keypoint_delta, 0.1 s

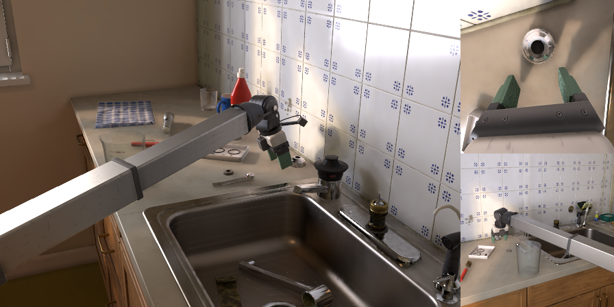R 154 580 1434, 32 94 9, 33 -2 -94, 70. Camera 603, 0 36 93, 100 0 0

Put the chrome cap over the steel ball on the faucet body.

R507501505533492498517491493
